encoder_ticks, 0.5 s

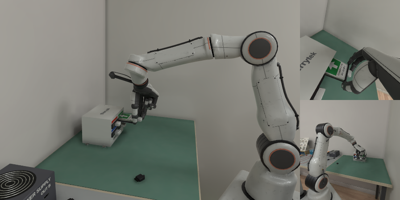R joints -22 14 94 -64 87 78, 630 87 902, 5 2 -100, 38 -92 0, 62, tips 21 19 177, 33 114 178, 9 91 178, -15 61 79, -31 60 72. Torso joints 330. Base. Camera -5 792 1251, 61 -75 -27, -77 -64 6
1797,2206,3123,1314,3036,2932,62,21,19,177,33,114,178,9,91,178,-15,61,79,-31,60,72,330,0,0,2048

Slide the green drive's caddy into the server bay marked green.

1790,2284,3017,1305,3072,2902,47,21,31,176,33,108,177,9,86,176,-15,62,79,-31,60,72,330,0,0,2048
